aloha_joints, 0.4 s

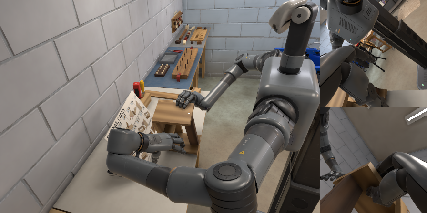R joints 40 62 -77 113 32 58 15, 429 14 312, 13 98 -12, -14 14 98, 9, tips 18 35 122, 25 62 125, 6 59 125, -14 58 120. L joints 36 97 -51 98 -34 97 44, 378 297 301, -1 -38 -93, 74 62 -26, 96, tips 16 10 123, 29 -103 124, 6 -103 125, -18 -103 121. Torso joints 777. Base. Camera 123 775 892, 40 -72 -57, -90 -44 -8
[0.623, 1.691, -0.882, 1.713, -0.591, 1.693, 0.759, 1.00, 0.016, 0.010, 0.123, 0.029, -0.103, 0.124, 0.006, -0.103, 0.125, -0.018, -0.103, 0.121, 0.696, 1.076, -1.351, 1.973, 0.559, 1.009, 0.263, 0.09, 0.018, 0.035, 0.122, 0.025, 0.062, 0.125, 0.006, 0.059, 0.125, -0.014, 0.058, 0.120, 0.777, 0.000, 0.000, 0.000]

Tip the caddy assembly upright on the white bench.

[0.630, 1.675, -0.884, 1.695, -0.598, 1.702, 0.764, 1.00, 0.017, 0.010, 0.123, 0.029, -0.104, 0.125, 0.006, -0.103, 0.125, -0.018, -0.103, 0.121, 0.665, 1.047, -1.372, 1.834, 0.583, 1.226, 0.306, 0.00, 0.025, 0.079, 0.094, 0.022, 0.030, 0.108, 0.006, 0.042, 0.116, -0.013, 0.051, 0.118, 0.776, 0.000, 0.000, 0.000]
